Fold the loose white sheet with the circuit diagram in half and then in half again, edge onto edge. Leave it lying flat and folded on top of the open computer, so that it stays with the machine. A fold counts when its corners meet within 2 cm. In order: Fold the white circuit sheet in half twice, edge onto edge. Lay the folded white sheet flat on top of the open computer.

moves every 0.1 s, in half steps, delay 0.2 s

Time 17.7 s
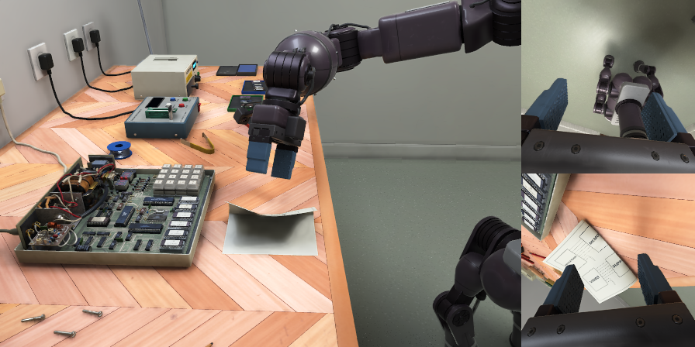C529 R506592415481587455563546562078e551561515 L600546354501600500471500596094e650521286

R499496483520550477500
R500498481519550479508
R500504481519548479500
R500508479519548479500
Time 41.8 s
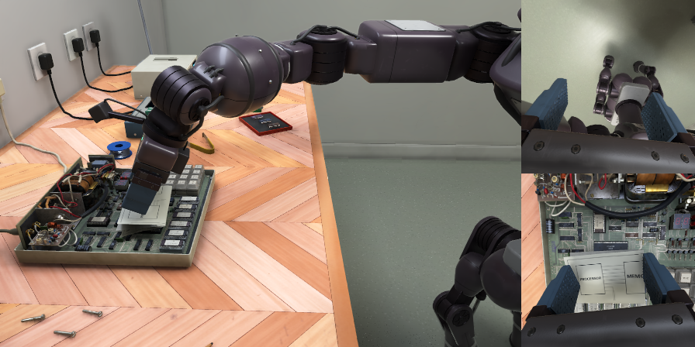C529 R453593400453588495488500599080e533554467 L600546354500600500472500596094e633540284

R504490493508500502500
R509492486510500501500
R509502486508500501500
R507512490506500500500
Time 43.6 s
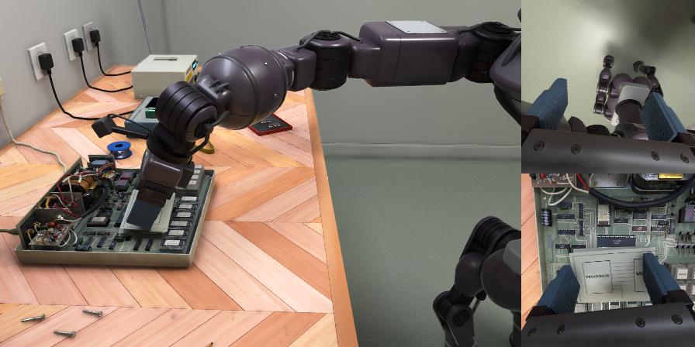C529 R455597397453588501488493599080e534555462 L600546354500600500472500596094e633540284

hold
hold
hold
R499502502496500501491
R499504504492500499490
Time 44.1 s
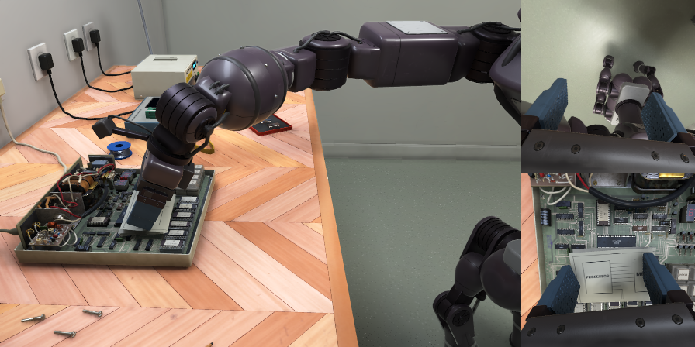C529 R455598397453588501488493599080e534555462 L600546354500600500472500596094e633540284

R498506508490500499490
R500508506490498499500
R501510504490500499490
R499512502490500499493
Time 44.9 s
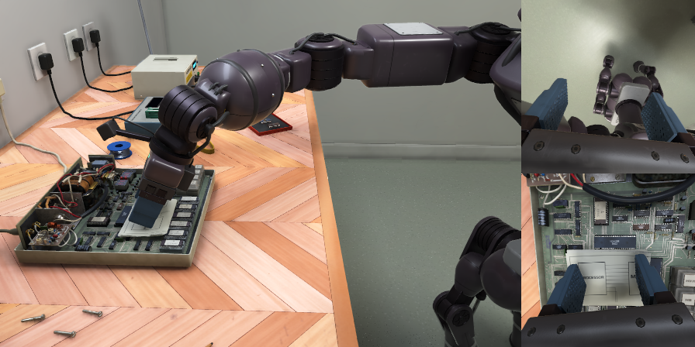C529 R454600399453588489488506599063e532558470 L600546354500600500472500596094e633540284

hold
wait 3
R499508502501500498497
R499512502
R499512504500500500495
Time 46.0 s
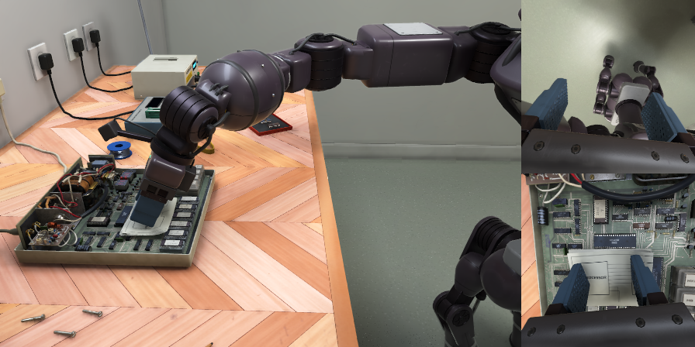C529 R455601399454588489488506599054e532558470 L600546354500600500472500596094e633540284

R498510508
R498510506
hold
hold
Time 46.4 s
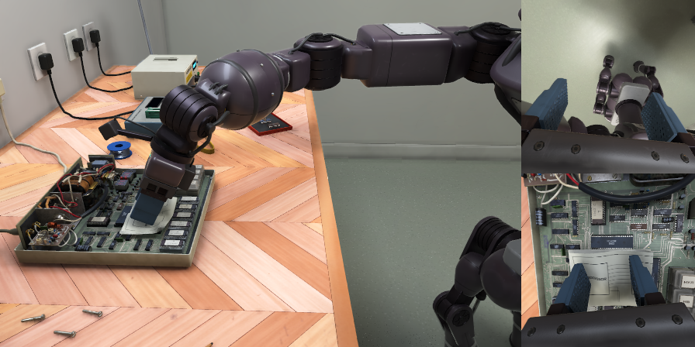C529 R455601399454588488488507599051e532558471 L600546354500600500472500596094e633540284

R496510505501500498496
R496510505501500498492
R496510505500500500500
R498510506500500500500
hold
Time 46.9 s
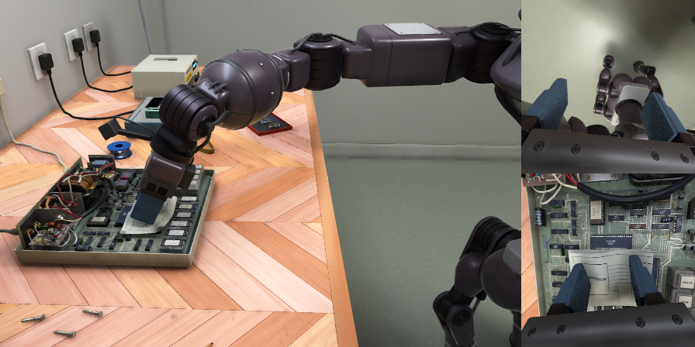C529 R454601400454588488488508599044e532558472 L600546354500600500472500596094e633540284

R497508503500500500500
hold
hold
hold
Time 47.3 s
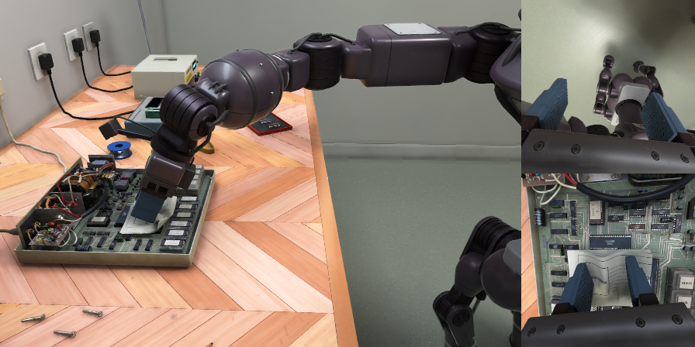C529 R454601400454588487488509599043e532558472 L600546354500600500472500596094e633540284

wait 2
R499506504503500499504
R499504502504500499511
R498496499
R499488497506500502515
R498476499508502502500
R501464498508500501504
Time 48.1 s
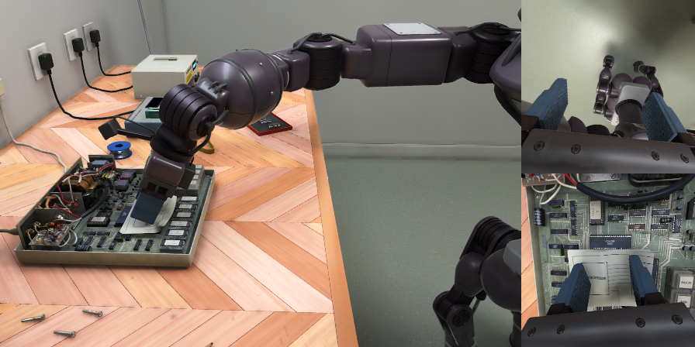C529 R454600400454588488488507599058e532558471 L600546354500600500472500596094e633540284

R506452496506500500500
R511448497506500500500
R517454499
R516460501
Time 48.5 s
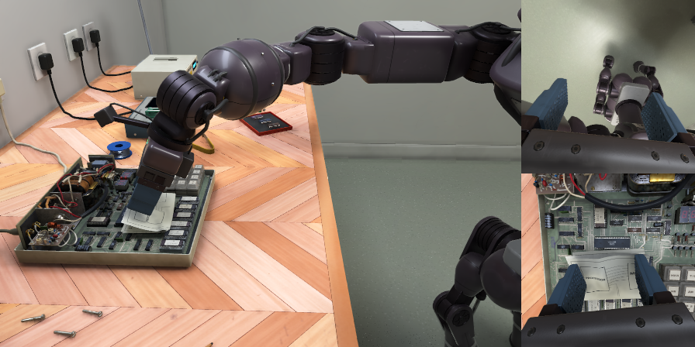C529 R455592399453588493488502599063e533553469 L600546354500600500472500596094e633540284

R512478502
R504492499500500500503
hold
hold
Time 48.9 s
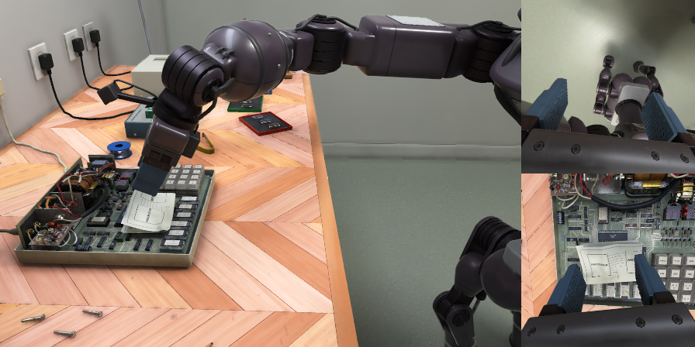C529 R458585400453588494488500599063e532549471 L600546354500600500472500596094e633540284

hold
hold
hold
hold
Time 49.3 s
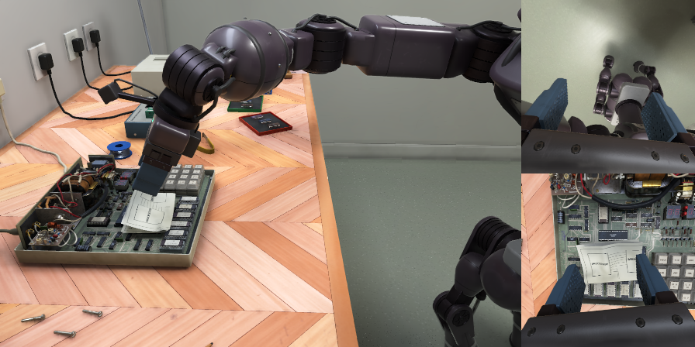C529 R458585399453588494488500599066e532549471 L600546354500600500472500596094e633540284

R512488508501494498507
R527474519501488498515
R539468542501484498500
R548474560501484498507
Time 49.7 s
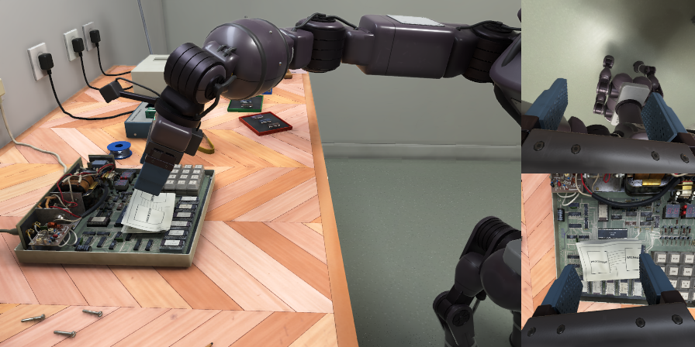C529 R460583401454589492484500599081e532548475 L600546354500600500472500596094e633540284

R549484577501486496500
R550488585501486496504
R548490587501488496500
R543494583501490498500
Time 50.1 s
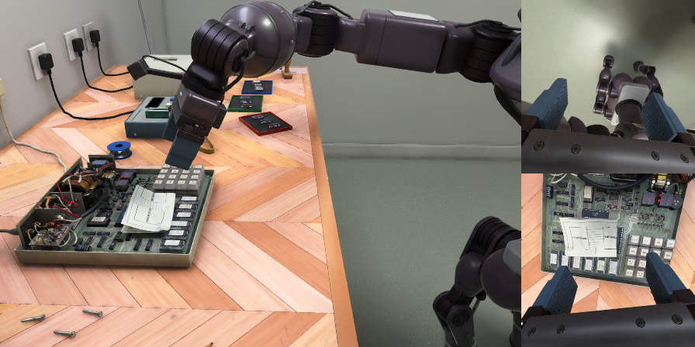C529 R470579415456589488474500597092e532545496 L600546354500600500472500596094e633540284

R534500570501494498500
R525502552501496498500
R514500528
R505500510501498498500
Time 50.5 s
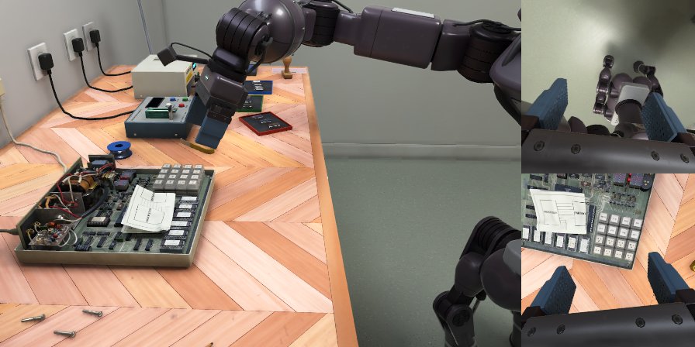C529 R477578429457589486469500595092e536545513 L600546354500600500472500596094e633540284

hold
hold
hold
R489504482501502498500
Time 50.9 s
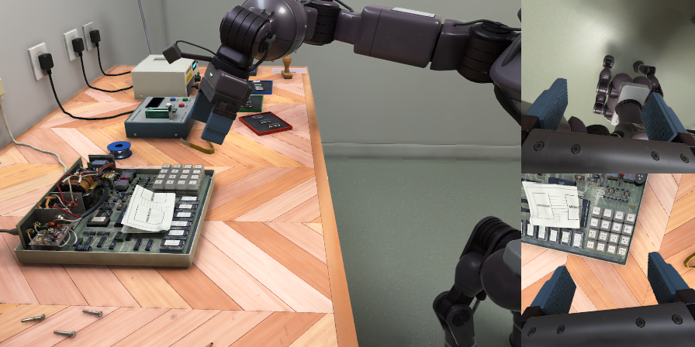C529 R478578431458590486468500595092e536545514 L600546354500600500472500596094e632540284

R476506463500504494500
R461512439501508490500
R452514428502512488494
R447520416504514489500
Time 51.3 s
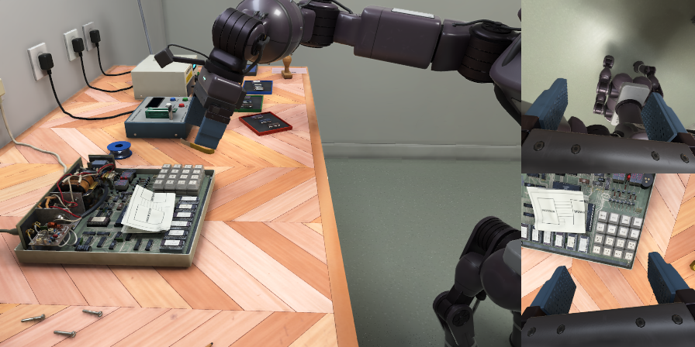C529 R474579424462591487471501596092e534546505 L600546354500600500472500596094e633540284

R447524416504514487488
R457528430502514486500
R467530447502514486500
R472530457502514486500
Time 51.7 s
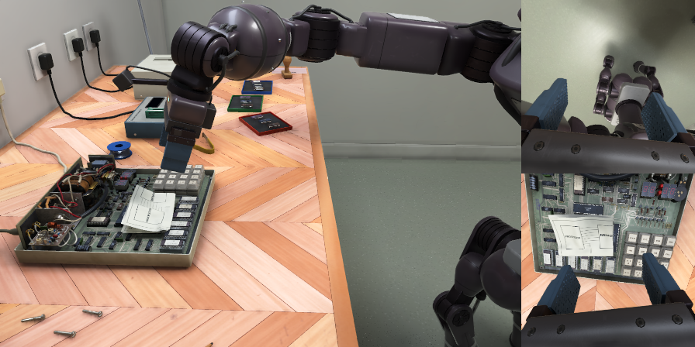C529 R464584408470595493480501598080e532548479 L600546354500600500472500596094e632540284

R477532461504514487496 L500500500
R484538472504516487500
R492542487504514489500
R499544496
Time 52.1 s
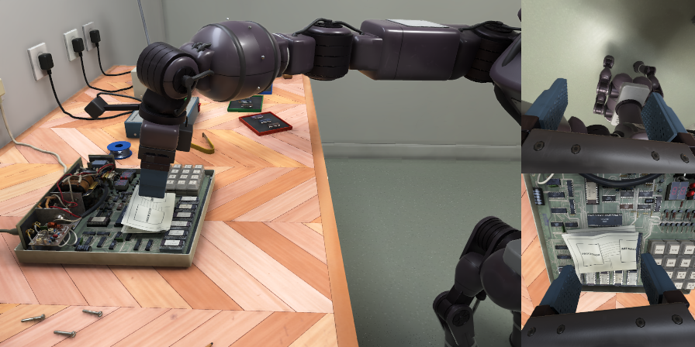C529 R459590400480598498490500599076e536551456 L600546354500600500472500596094e632540284

R500542500501502498500
R499538502
R500530500
R500524500
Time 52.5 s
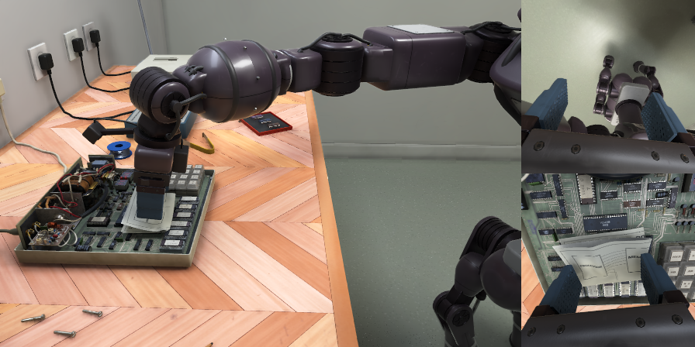C529 R459599400483599499493500600076e538556450 L600546354500600500472500596094e633540284

R497516501
hold
hold
R500506500
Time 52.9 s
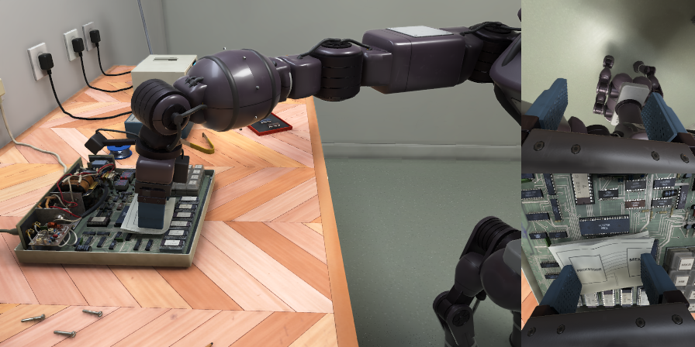C529 R459602400483598499493500600076e538557450 L600546354500600500472500596094e632540284

hold
hold
R500508500
R500512500500500500495
R499512502
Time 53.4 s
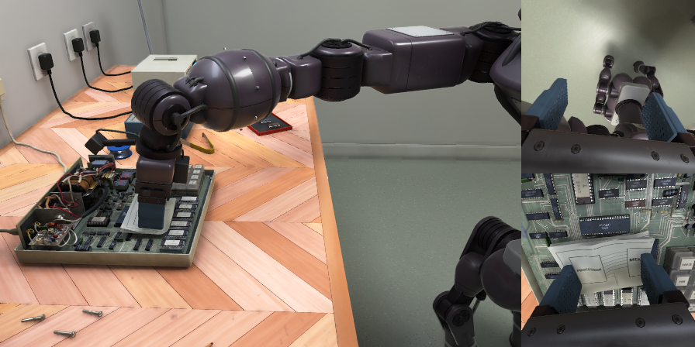C529 R459602400483598499494500600076e538557450 L600546354500600500472500596094e633540284

R499512504500500500490
hold
R499512504502500501496
R499512504
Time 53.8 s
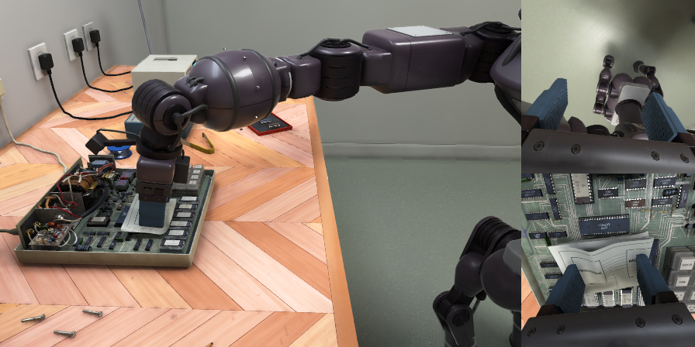C529 R459602400482598498494501600066e537557452 L600546354500600500472500596094e633540284

hold
R498512506
hold
hold
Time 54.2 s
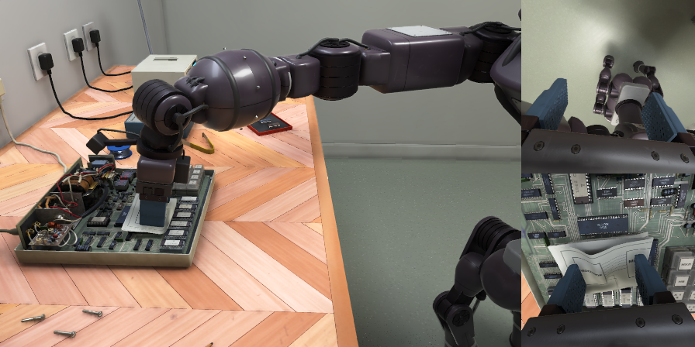C529 R459602400482598498494501600063e537557453 L600546354500600500472500596094e632540284

hold
R497512501
hold
hold
hold
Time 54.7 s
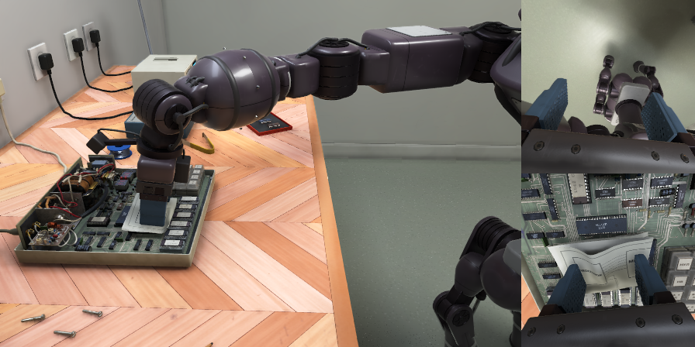C529 R459602401482598498494500600063e537557453 L600546354500600500472500596094e632540284

R497516501
R497518501500498500496
R499520504
R499522504502500501493
R497522503502500501504
R497522503501500498490
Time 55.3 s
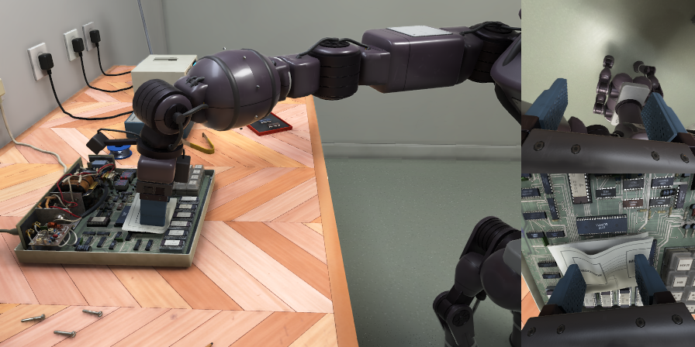C529 R459602401482598498493501600063e537557453 L600546354500600500472500596094e633540284

R496520505
R496520505
R496520505502500501500
hold
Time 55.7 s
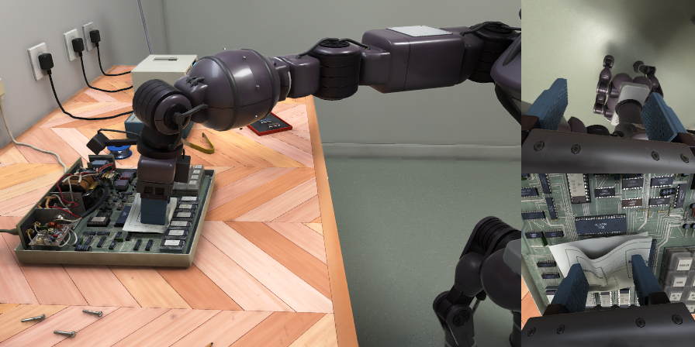C529 R459602401483599498493501600053e537558453 L600546354500600500472500596094e632541284

hold
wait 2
R496514505
R497506503502500501507
R497500501
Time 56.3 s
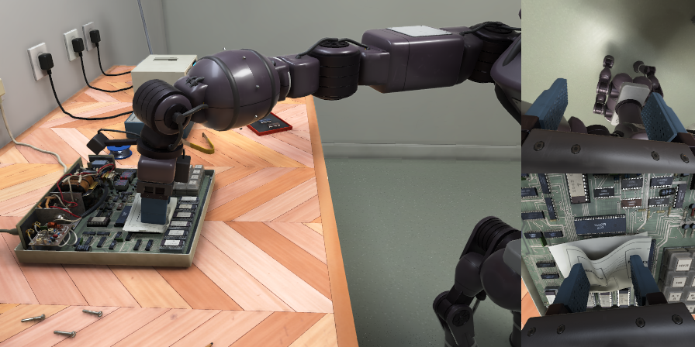C529 R459602401483599498493501600053e537558453 L600546354500600500472500596094e632541284

R497490501502500501514
R498476499
R501460496499500502504
R505446497
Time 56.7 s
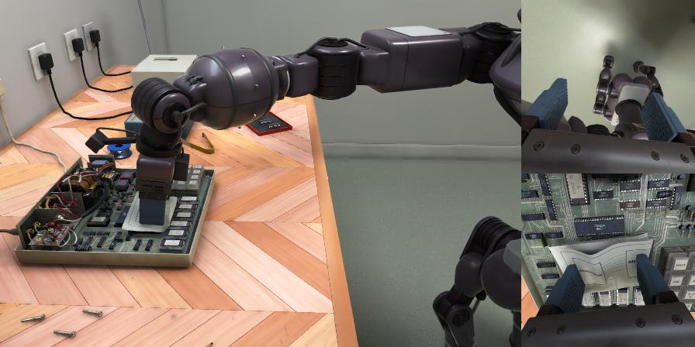C529 R459600401483599499493500600067e537556453 L600546354500600500472500596094e632541284

R507440504500500500507
R509446511498494506500
R512454514498486514506
R517466531496484518500
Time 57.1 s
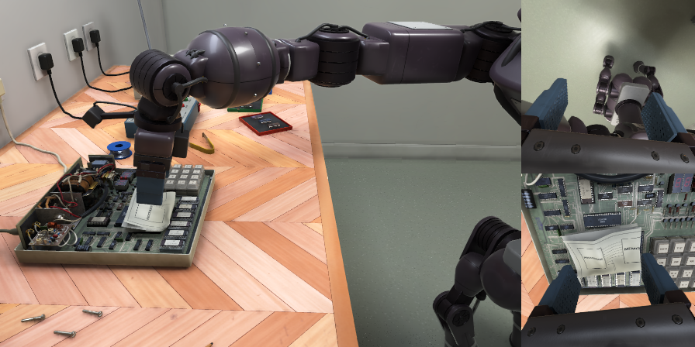C529 R460588401481598498492500600078e535550458 L600546354500600500472500596094e632540284

R527470540497484516500
R535476553497484516505
R542480566497484516500
R545484575495484515504
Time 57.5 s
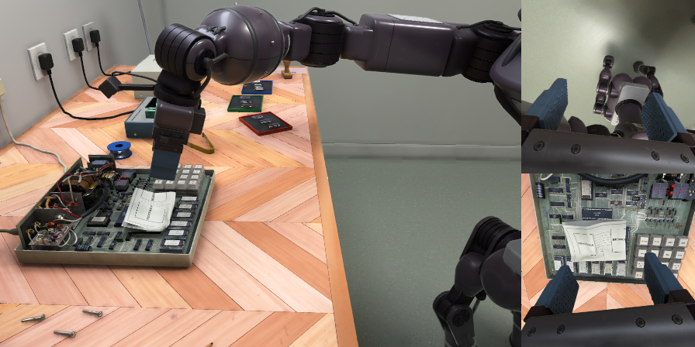C529 R465581409469595493481500598089e532547481 L600546354500600500472500596094e633540284

R546488578496486513500
R545492575497488510500
R537498562499492508500
R527498547498494506500
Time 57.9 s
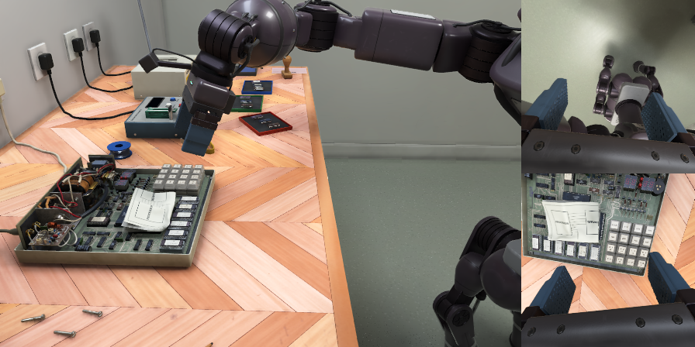C529 R474578424460591488471500596093e534545506 L600546354500600500472500596094e633540284

R515500526499496502500e512492535
R505502510
hold
hold
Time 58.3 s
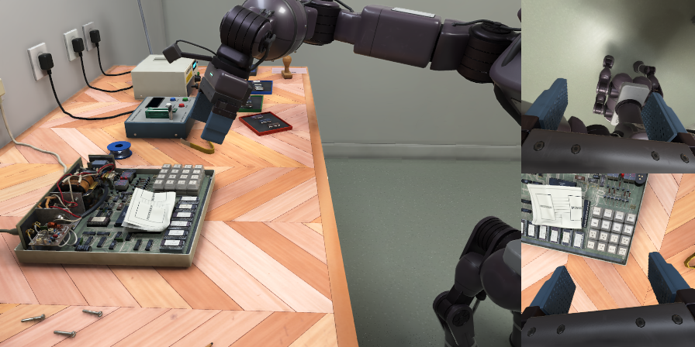C529 R478577431458590486468500595093e537544514 L600546354500600500472500596094e632540284

hold
R500502487499506497500
R501506471497514497500
R503510453496524494500
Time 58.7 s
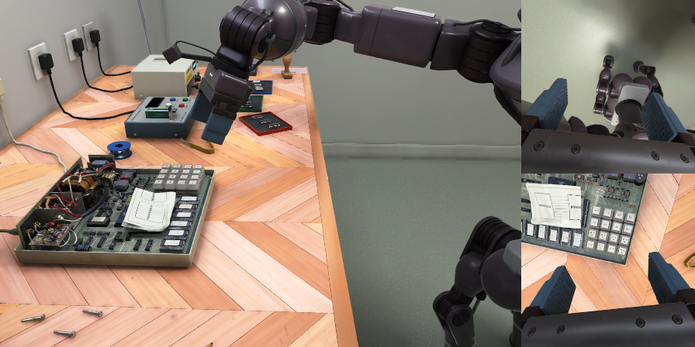C529 R478578430459590486469500595093e536544514 L600546354500600500472500596094e632540284

R503512444494530494500
R506512437494534492500
R504514434494534492500
R505514432494534492500
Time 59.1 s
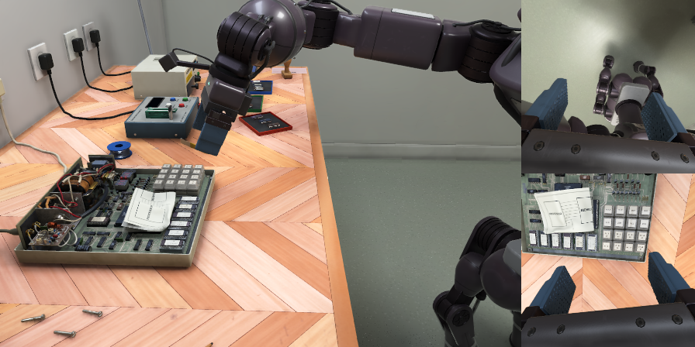C529 R479580419461591491488505599093e533545502 L600546354500600500472500596094e632541284

R505514432494536494500
R506514430492536493500
R506514430492534491500
R503514432492534491500
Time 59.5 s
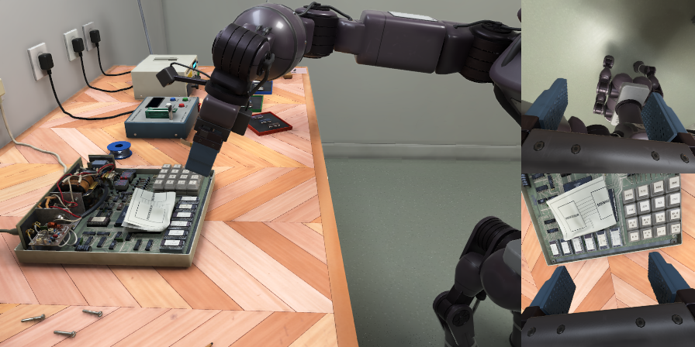C529 R480583405464593496514510599093e532547487 L600546354500600500472500596094e632541284

R505512432494534494500
R506512430494536494500
R506512430492536491500
R505514432492534491500
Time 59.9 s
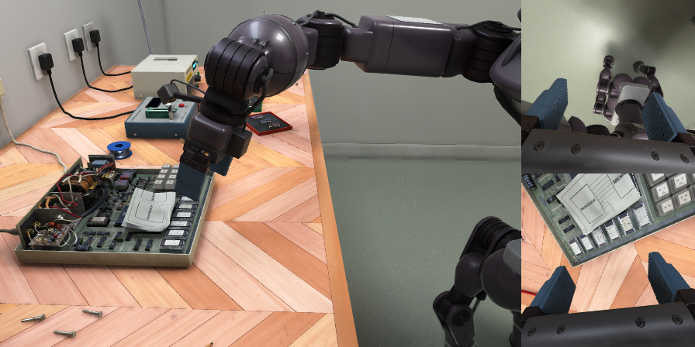C529 R481585391469595499538513592093e533549470 L600546354500600500472500596094e632541284

R505514439494530494500
R504510449495526496500
R504506461497520497500
R502504480497510497500
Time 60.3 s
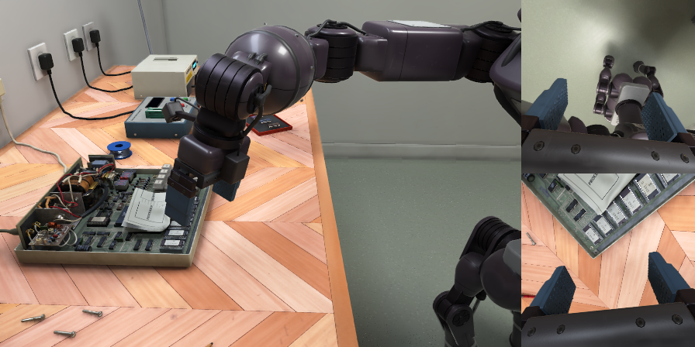C529 R482588379475597501558514580093e537550453 L600546354500600500472500596094e632541284

R501502492
R497500501
hold
R500500500
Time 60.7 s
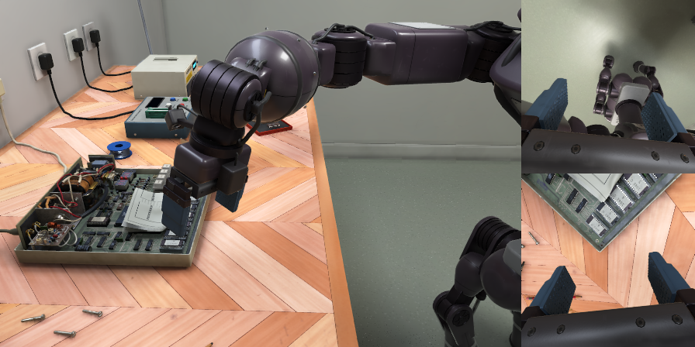C529 R482588376476597501562514577093e538551449 L600546354500600500472500596094e632541284

hold
hold
R500500500
hold
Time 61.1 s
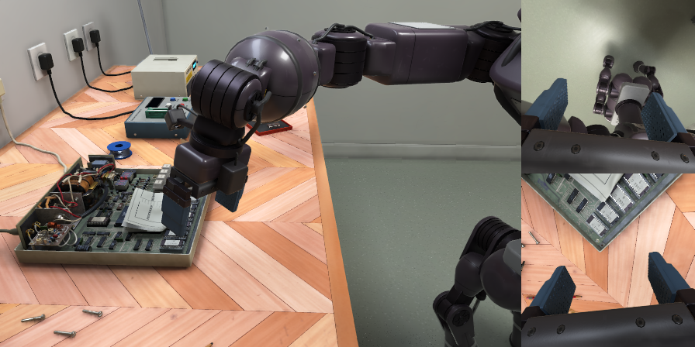C529 R482588376476597501562514577093e538551450 L600546354500600500472500596094e632541284

hold
hold
hold
hold
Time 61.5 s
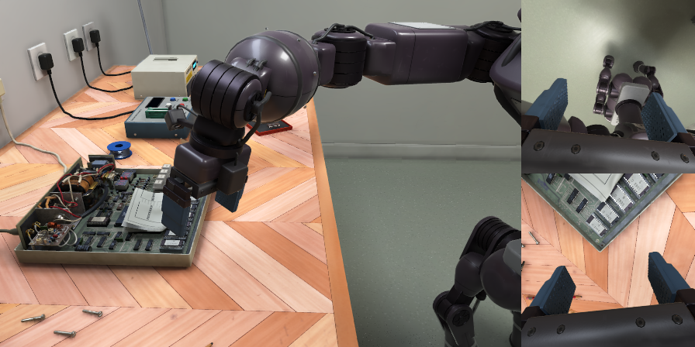C529 R482588376476597501562514577093e538551450 L600546354500600500472500596094e632541284

done
